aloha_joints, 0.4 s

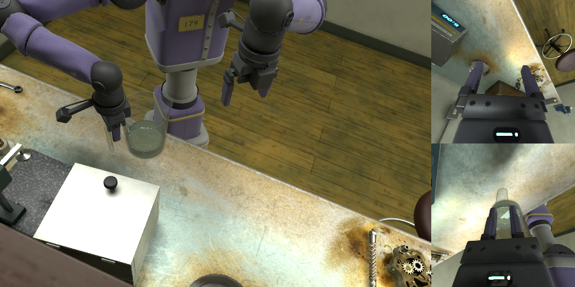R joints 12 86 -33 136 70 -77 -49, 217 -257 102, 0 0 -100, -99 -15 0, 22. L joints 102 -1 -66 62 88 -116 65, 377 -36 333, 0 0 -100, 0 100 0, 68. Torso joints 485. Camera 754 -333 802, -49 34 -80, 39 91 15
[1.780, -0.010, -1.153, 1.089, 1.535, -2.017, 1.129, 1.00, 0.208, 1.508, -0.583, 2.372, 1.223, -1.337, -0.856, 0.32, 0.485]

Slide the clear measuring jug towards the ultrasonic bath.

[1.643, 0.249, -1.192, 1.470, 1.705, -1.791, 1.461, 0.60, 0.271, 1.449, -0.550, 2.377, 1.257, -1.442, -0.934, 0.00, 0.484]
